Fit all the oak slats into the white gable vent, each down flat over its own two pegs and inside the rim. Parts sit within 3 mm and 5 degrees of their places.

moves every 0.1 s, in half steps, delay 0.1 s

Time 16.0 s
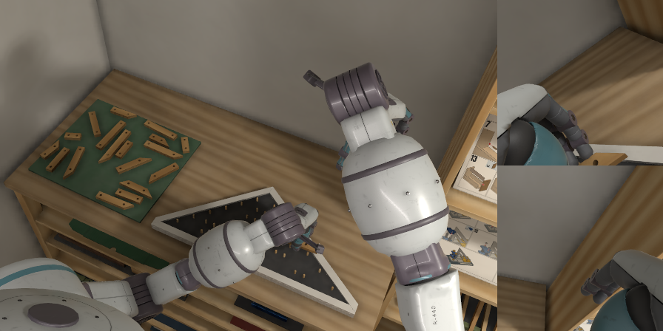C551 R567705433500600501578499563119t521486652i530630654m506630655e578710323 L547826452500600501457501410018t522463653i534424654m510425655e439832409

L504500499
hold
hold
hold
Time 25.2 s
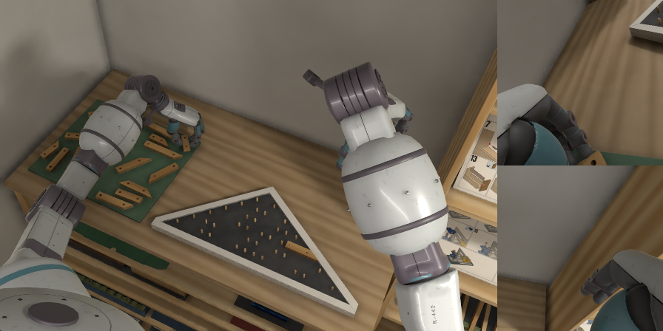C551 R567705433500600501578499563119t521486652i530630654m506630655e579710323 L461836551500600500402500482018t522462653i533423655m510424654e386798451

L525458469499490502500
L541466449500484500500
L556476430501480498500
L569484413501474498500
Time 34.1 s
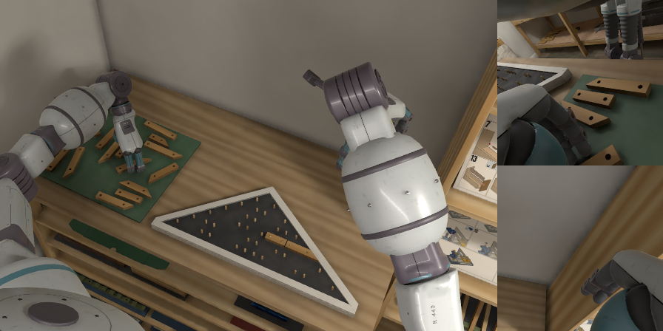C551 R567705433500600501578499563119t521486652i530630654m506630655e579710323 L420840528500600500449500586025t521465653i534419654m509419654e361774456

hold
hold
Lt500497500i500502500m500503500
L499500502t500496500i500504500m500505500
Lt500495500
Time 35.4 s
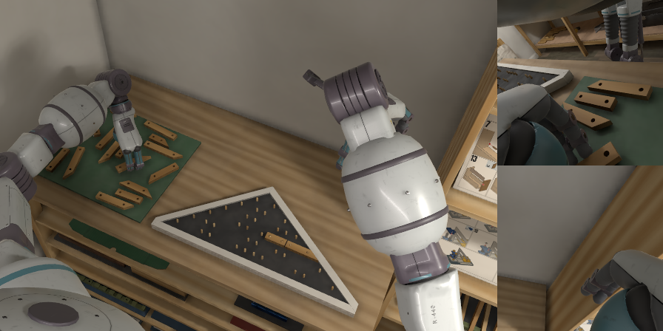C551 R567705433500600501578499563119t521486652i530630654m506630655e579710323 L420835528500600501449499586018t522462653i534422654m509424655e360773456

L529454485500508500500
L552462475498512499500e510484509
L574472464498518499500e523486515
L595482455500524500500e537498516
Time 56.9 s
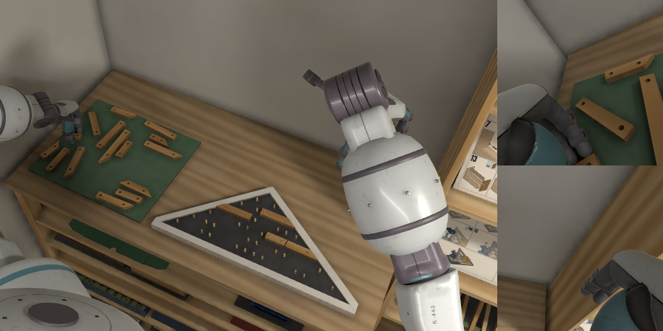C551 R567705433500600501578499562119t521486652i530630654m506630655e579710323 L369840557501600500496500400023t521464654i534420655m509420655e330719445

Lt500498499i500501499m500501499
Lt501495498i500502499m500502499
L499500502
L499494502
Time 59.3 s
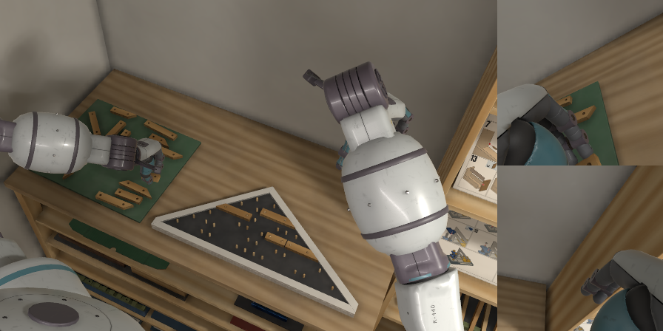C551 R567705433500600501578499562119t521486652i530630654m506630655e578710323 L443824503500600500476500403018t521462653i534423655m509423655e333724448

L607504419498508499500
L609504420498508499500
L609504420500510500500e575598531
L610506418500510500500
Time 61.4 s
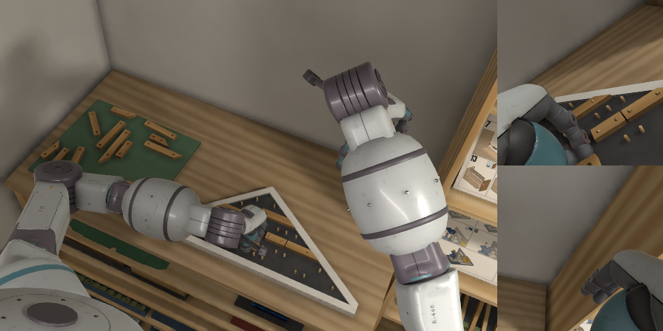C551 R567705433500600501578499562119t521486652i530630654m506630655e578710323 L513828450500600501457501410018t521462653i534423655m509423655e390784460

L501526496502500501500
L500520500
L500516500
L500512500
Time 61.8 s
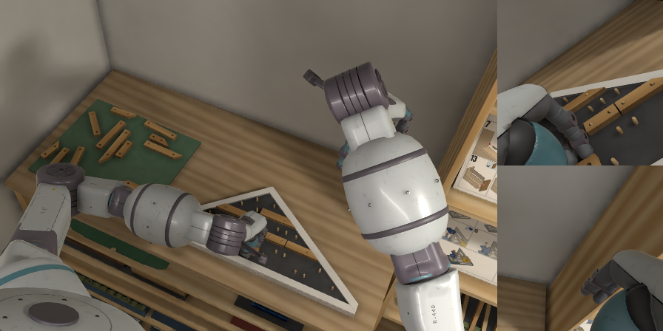C551 R567705433500600501578499562119t521486652i530630654m506630655e578710323 L513833450500600503457502410018t521462653i534423655m509423655e391786459

L500510500
L500508500
L500508500
L500506500
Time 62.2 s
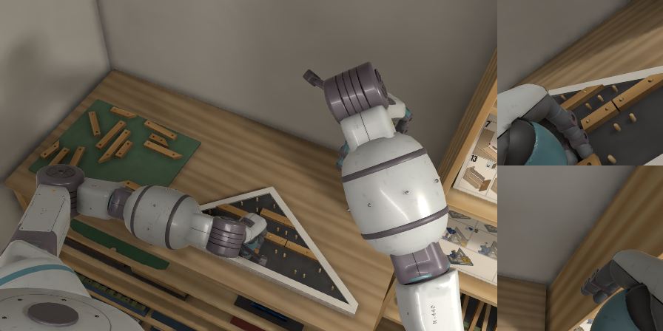C551 R567705433500600501578499562119t521486652i530630654m506630655e578710323 L513835450500600502457502410018t522462653i534423655m509423655e391786458

L500504500
hold
hold
Lt500497500
L500498500t500499500i500501500m500501500
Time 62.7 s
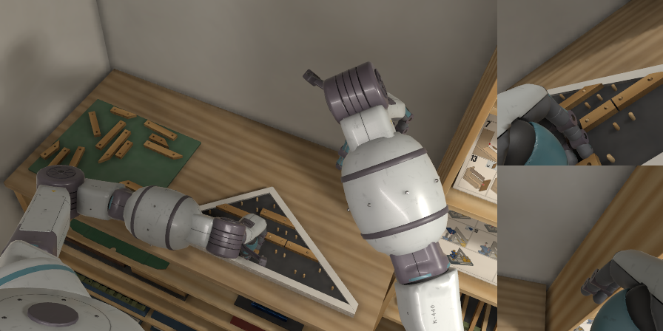C551 R567705433500600501578499562119t521486652i530630654m506630655e578710323 L513835450500600502457502410018t522462653i534423655m509423655e391787458

Lt500501500i500499500m500499500
L500496500
L500492500t500501500i500499500m500499500
L500484500t500501500i500499500m500499500
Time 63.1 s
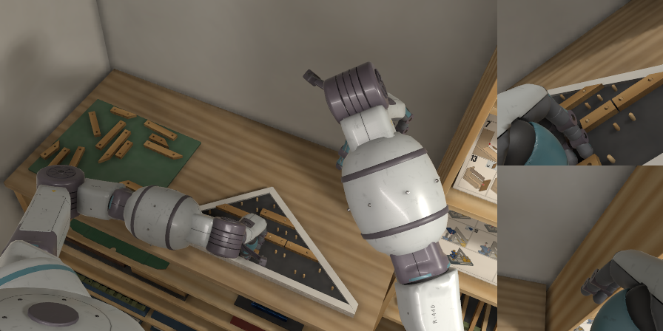C551 R567705433500600501578499562119t521486652i530630654m506630655e578710323 L513835450500600502457502410021t521463653i534422655m509421655e391786459

L500476500t500502500i500497500m500497500
L499470502
L490468514
L478472529
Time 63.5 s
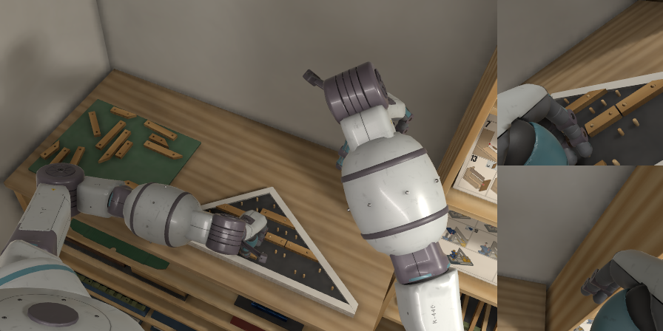C551 R567705433500600501578499562119t521486652i530630654m506630655e578710323 L513830450500600503457502410025t521465653i534419655m509419655e390784460

L457480550i499500500e445456510
L439486570m500501500e423442510
L424490589498498499500e403432505
L417496600e397426497
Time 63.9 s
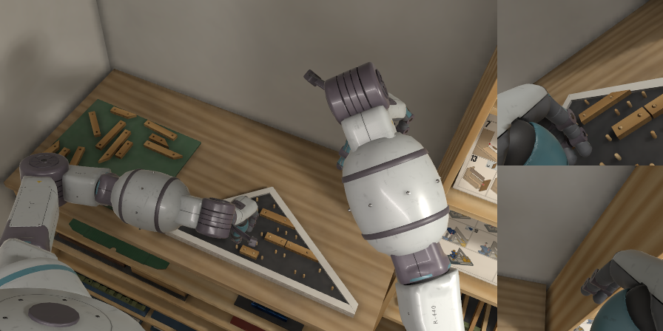C551 R567705433500600501578499562119t521486652i530630654m506630655e579710323 L503825462499600503457502410025t521465653i533419655m509419655e375773461

L415494605e400420493
L414494603e408422487
L412500602500498500500e415422485
L415496605
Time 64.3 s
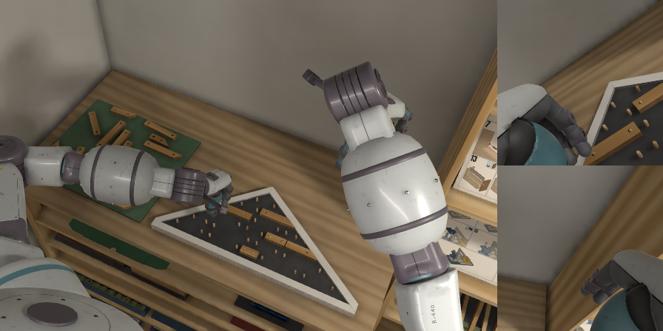C551 R567706433500600501578500562119t521486652i530630654m506630655e578710323 L484825484499600502458501409025t521465653i533419655m509420655e355756459

L414500603
L412500602
L413498605500498500500
L413498605
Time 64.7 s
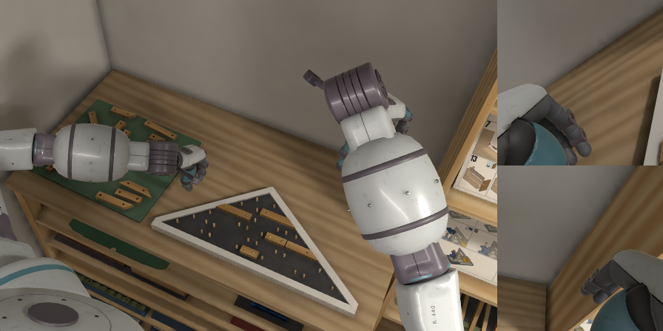C551 R567705433500600501578499562119t521486652i530630654m506630655e579710323 L468825503499600502458501409025t521465653i533419655m509420655e345745455

L414500603
L414500603501498498500
L414502603
L414506603
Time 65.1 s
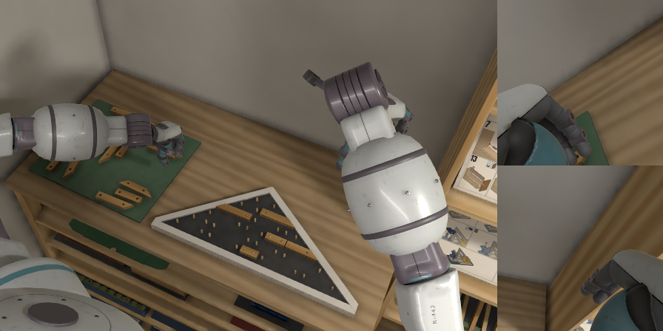C551 R567705433500600501578499562119t521486652i530630654m506630655e579710323 L447825528500600501460501409025t521465653i533419655m509420655e338735452

L414508603500498500500
L414510603
L414512603
L414514603
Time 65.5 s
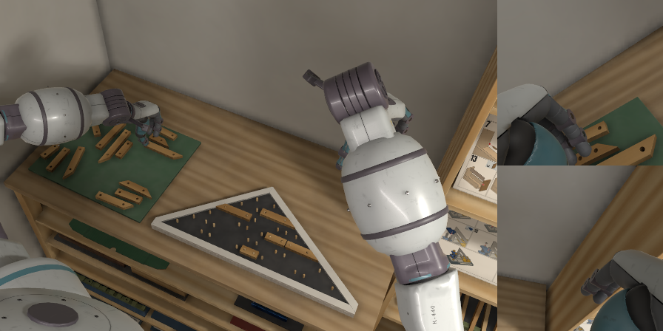C551 R567705433500600501578499562119t521486652i530630654m506630655e578710323 L431826547500600501460501408025t521465653i533419655m509420655e338734451

L414514603
L416512602500498500500
L425510592
L435508578
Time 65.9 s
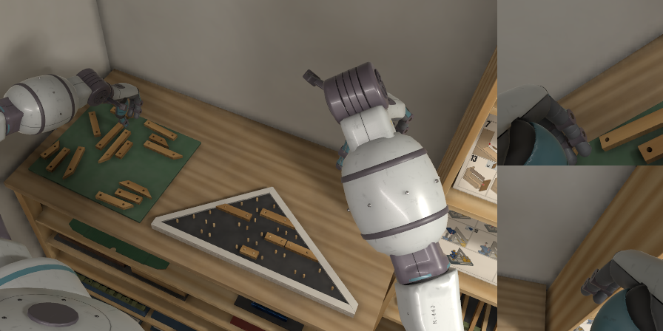C551 R567705433500600501578499562119t521486652i530630654m506630655e578710323 L410829571501600500461500408025t521465653i533419655m509420655e343743454

L451504559e529528514
L465500544
L479498530
L487500517
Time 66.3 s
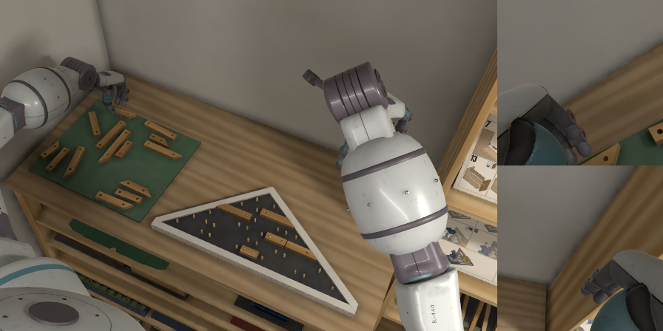C551 R567705433500600501578499562119t521486652i530630654m506630655e579710323 L401830583501600500461500408025t521465653i533419655m509420655e348748457

L494502509
hold
hold
hold
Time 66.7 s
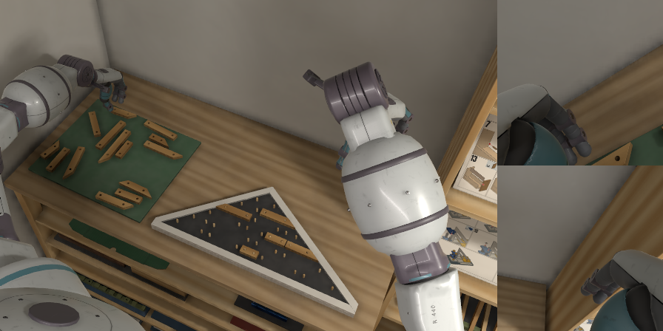C551 R567705433500600501578499562119t521486652i530630654m506630655e579710323 L399830585501600500461501408025t521465653i533419655m509420655e350749457

L504502501
L512504501
L520506501
L524508502499500502500
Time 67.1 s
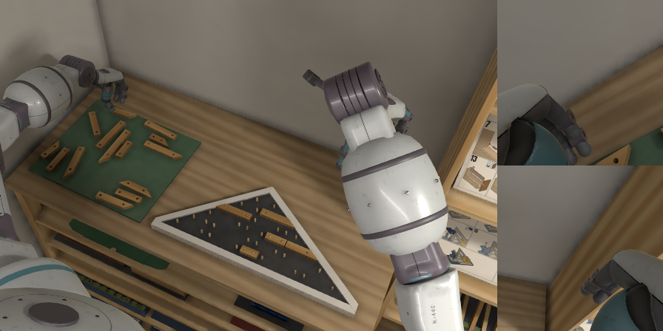C551 R567705433500600501578499562119t521486652i530630654m506630655e579710323 L401831585501600501461501408025t521465653i533419655m509420655e351750458

L522514502
L516520500
L506526500
L502532501
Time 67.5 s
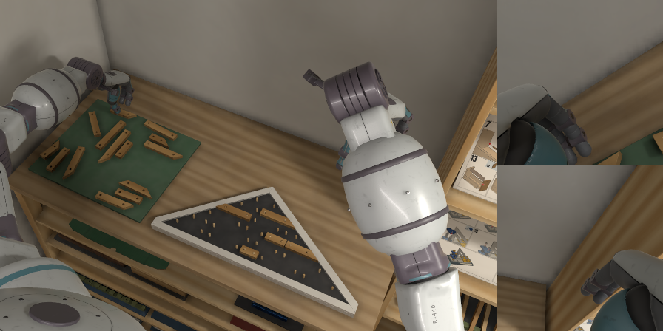C551 R567705433500600501578499562119t521486652i530630654m506630655e579710323 L404835586500600500461500408025t521465653i533419655m509420655e354753459

L500530500
L500522500
L498512499
L500508500
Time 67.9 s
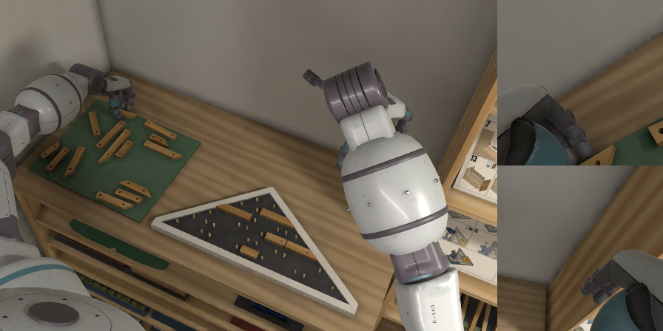C551 R567705433500600501578499562119t521486652i530630654m506630655e579710323 L404840586500600500461500408025t521465653i533419655m509420655e355756459

hold
hold
hold
hold
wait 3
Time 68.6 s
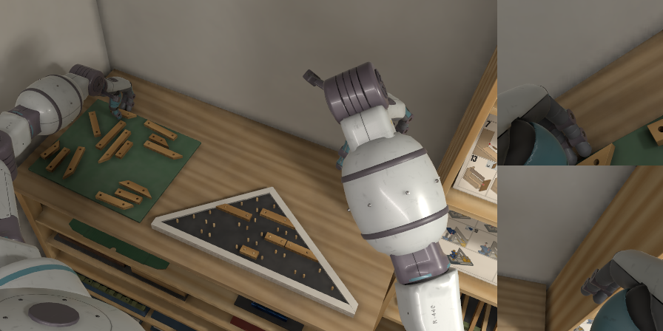C551 R567705433500600501578499562119t521486652i530630654m506630655e579710323 L404840586500600500461500408025t521465653i533419655m509420655e355756459

Lt500496500i500505500m500504500
L500500500t500495500i500506500m500506500
Lt500495500i500507500m500506500
Lt500499499i500502499m500501499
Lt500496499i500503499m500502499
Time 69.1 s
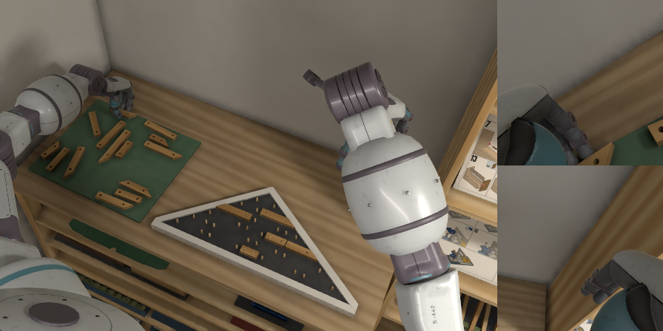C551 R567705433500600501578499562119t521486652i530630654m506630655e579710323 L404840586500600500461500408019t521463654i534423655m509424655e355756459

L500500500
L500494500
L500488500
L500476500
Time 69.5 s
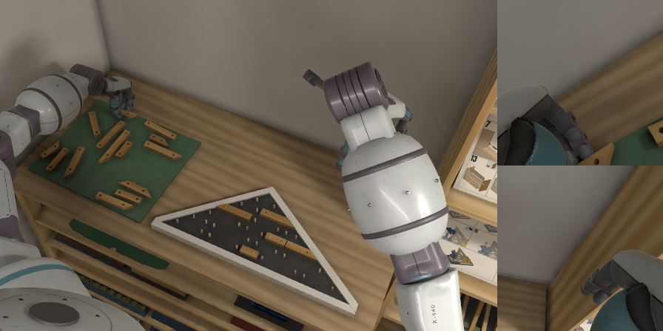C551 R567705433500600501578499562119t521486652i530630654m506630655e579710323 L404839586500600500461500408019t521463654i534424655m510423655e355756459

L501468498498502499500
L508458492498508499500
L520454481500518500500
L536462466500530500500
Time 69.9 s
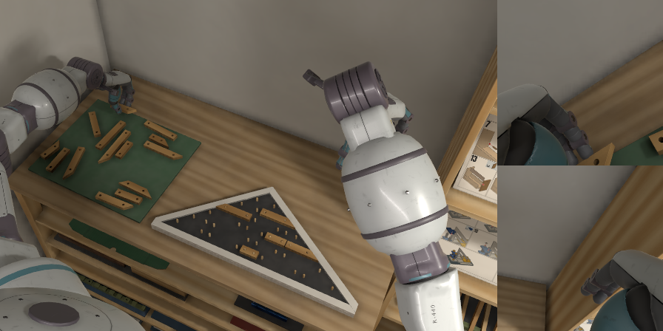C551 R567705433500600501578499562119t521486652i530630654m506630655e579710323 L406832585500600500457500410019t521463654i534424655m510423655e353753459

L550472454498542499500
L564482441498554499500
L572488433498562499500
L575492429499564498500e505504504
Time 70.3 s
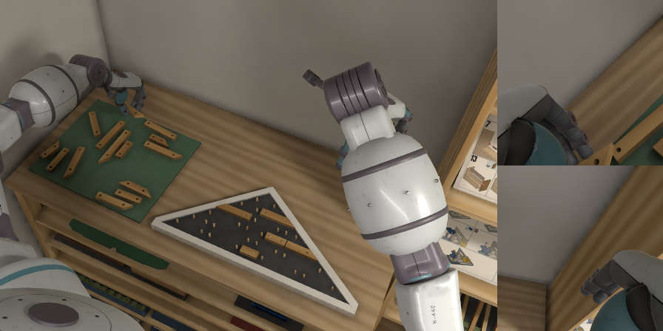C551 R567705433500600501578499562119t521486652i530630654m506630655e579710323 L419826572499600501426500433019t521463654i534424655m510423655e349749457

L577494430497566497500e515510504
L577496430496566499500
L577500430496564499500
L577500430496564499500
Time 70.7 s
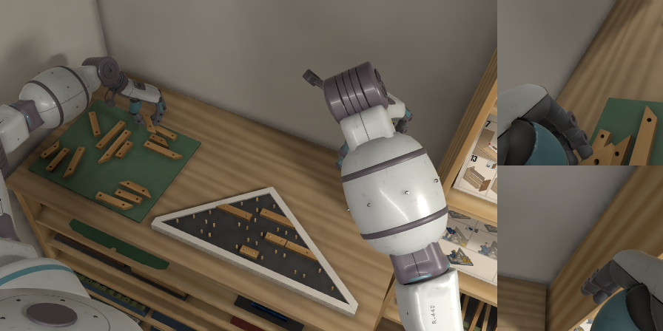C551 R567705433500600501578499562119t521486652i530630654m506630655e578710323 L435825557499600501403500474019t521463654i534424655m510423655e353753458

L577498430498566499500
L578500428496566499500
L578500428496564499500e559530518
L577500430496564499500e566526518
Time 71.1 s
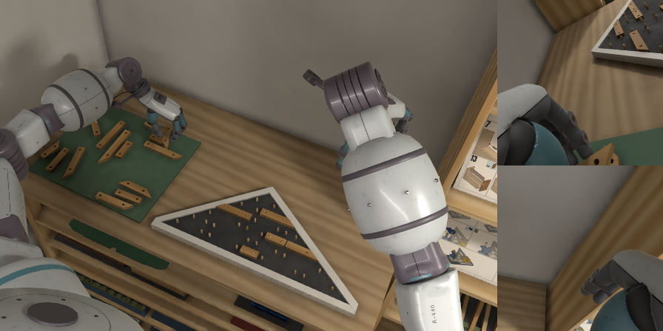C551 R567705433500600501578499562119t521486652i530630654m506630655e578710323 L449824544500600501401500516019t521463654i534424655m510423655e360758460

L579500430498566499500
L579502430498566501500
L577504430498564501500
L577502430498564501500t501496499m499502499
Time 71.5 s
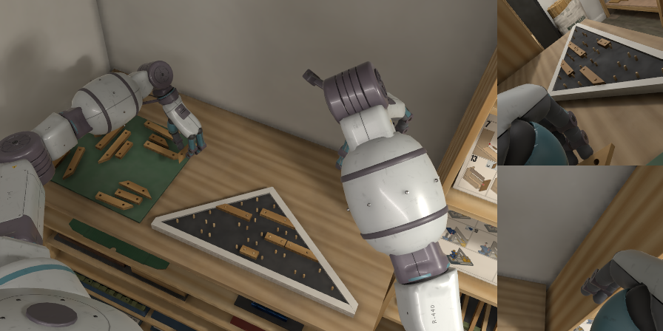C551 R567705433500600501578499562119t521486652i530630654m506630655e578710323 L467825528501600501423500564019t521463654i534424655m510423655e377765464

L578502428498566501500
L578504428498566501500e591514510
L580504428498564501500e591510508
L579504430498564501500
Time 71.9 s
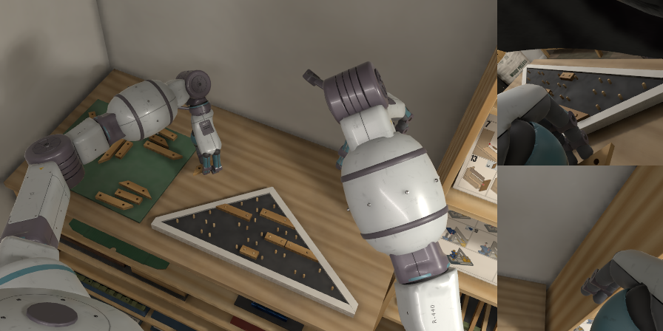C551 R567705433500600501578499562119t521486652i530630654m506630655e578710323 L481825515501600500455500590019t521463653i534424655m509424655e390768466

L578506428498564501500
L578504428498564501500e594506499
L577502430499564502500e591486502
L569502436499558502500e582470504
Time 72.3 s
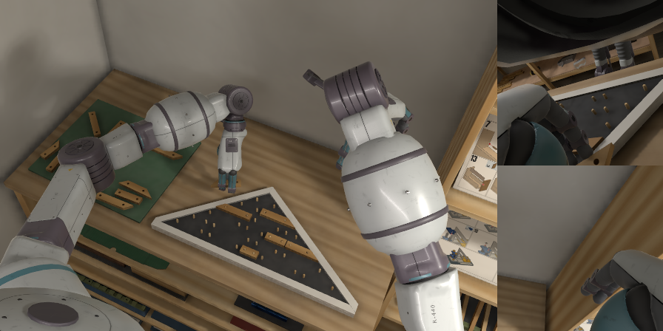C551 R567705433500600501578499562119t521486652i530630654m506630655e578710323 L498826500500600499501501600019t521463653i534424655m509424655e409770467

L561500444499550502500e570464502
L547500457498540499500e556466501
L534502468498530499500e543472501
L522500481500520500500e527480501
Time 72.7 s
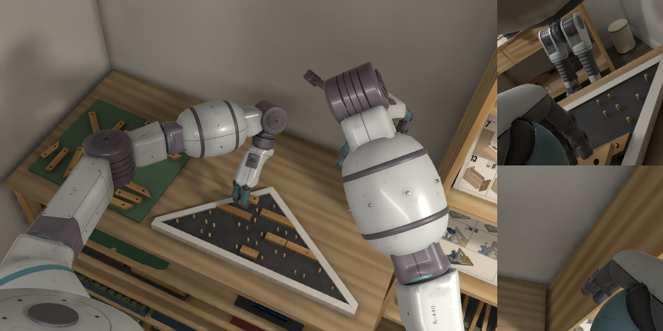C551 R567705433500600501578499562119t521486652i530630654m506630655e578710323 L510826489500600499535501594019t521463653i534424655m509424655e424763467

L511500489500512500500e516486500
L506500493e508486502
Le505484504
L501502498
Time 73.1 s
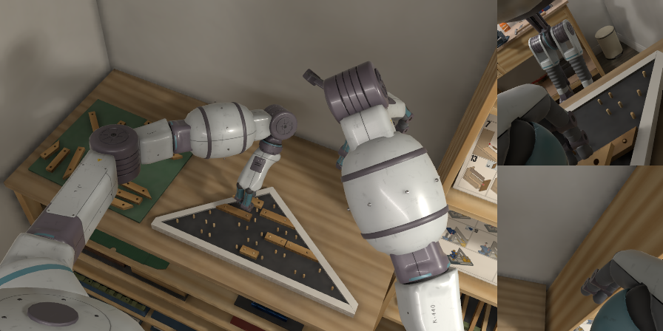C551 R567705433500600501578499562119t521486652i530630654m506630655e578710323 L512826486500600500543501590019t522463653i534424655m509424655e428758468

L501500498500500500500e501488502
L502498501e501488502
hold
hold
